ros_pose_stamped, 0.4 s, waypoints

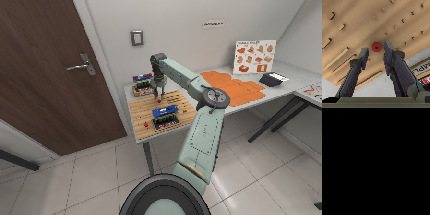R 829 65 49, 0 0 -100, 25 97 0, 32. Base. Head 4 44. Camera 238 6 518, 72 5 -70, 7 -100 0
pose: {position: {x: 0.8288, y: 0.0647, z: 0.0495}, orientation: {x: 0.125, y: 0.992, z: 0.001, w: 0.001}}
gripper: {position: 0.0320}
base: {forward: 0.0000, left: 0.0000, turn_left: 0.000}
head: {pan: 0.075, tilt: 0.770}

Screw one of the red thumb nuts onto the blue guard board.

pose: {position: {x: 0.8294, y: 0.0648, z: 0.0258}, orientation: {x: 0.121, y: 0.993, z: 0.001, w: 0.003}}
base: {forward: 0.0000, left: 0.0001, turn_left: 0.000}
head: {pan: 0.072, tilt: 0.770}
